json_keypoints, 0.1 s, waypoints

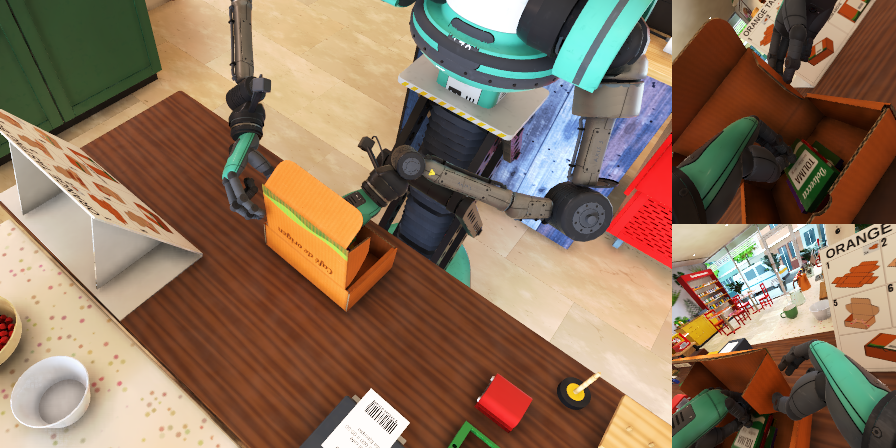R 504 -116 1025, 7 87 -49, 100 -8 1, 34, tips 13 25 123, 23 73 125, 6 74 125, -10 40 64, -21 39 58. L 466 -6 950, 29 1 -96, -87 43 -26, 0, tips 14 -49 121, 24 -43 123, 4 -51 125, -10 -44 55, -22 -43 49. Base. Camera 913 310 1750, -50 -34 -80, -63 78 6
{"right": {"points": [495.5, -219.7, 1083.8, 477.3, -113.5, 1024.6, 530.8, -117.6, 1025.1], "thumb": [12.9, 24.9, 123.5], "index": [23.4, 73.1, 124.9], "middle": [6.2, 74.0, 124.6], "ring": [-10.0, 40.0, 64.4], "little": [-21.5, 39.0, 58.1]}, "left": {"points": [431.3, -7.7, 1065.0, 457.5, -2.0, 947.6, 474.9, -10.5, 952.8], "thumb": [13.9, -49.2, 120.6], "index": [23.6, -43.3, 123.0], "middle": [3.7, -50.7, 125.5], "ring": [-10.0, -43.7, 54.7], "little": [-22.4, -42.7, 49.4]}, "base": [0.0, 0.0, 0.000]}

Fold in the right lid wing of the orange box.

{"right": {"points": [497.3, -215.6, 1085.8, 496.0, -110.7, 1026.8, 515.9, -112.2, 1026.9], "thumb": [17.1, 50.8, 115.8], "index": [22.4, 59.9, 122.4], "middle": [6.2, 61.1, 121.0], "ring": [-10.0, 39.9, 61.5], "little": [-20.5, 39.5, 55.2]}, "left": {"points": [430.3, -7.0, 1051.5, 453.7, -0.7, 933.6, 471.2, -9.2, 938.3], "thumb": [15.8, -43.8, 121.2], "index": [25.0, -48.9, 124.9], "middle": [5.2, -49.8, 125.1], "ring": [-10.0, -44.4, 53.5], "little": [-22.2, -43.3, 48.3]}, "base": [-0.1, 0.0, 0.000]}
